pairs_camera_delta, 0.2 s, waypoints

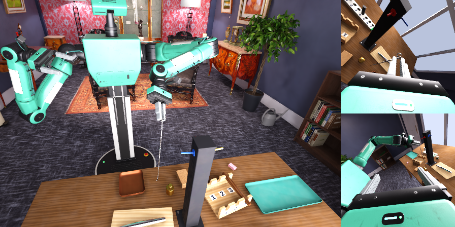R -489 -223 823, 96 24 13, -9 74 -67, 110. L -38 17 722, 8 92 -38, -63 -25 -74, 11. Camera 835, 5 -86 -51

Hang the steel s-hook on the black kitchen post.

R: position x=-1 y=+0 z=+0 | L: position x=+40 y=+15 z=-2 rotation rx=-1.3 ry=+8.7 rz=-3.4 grip=-11
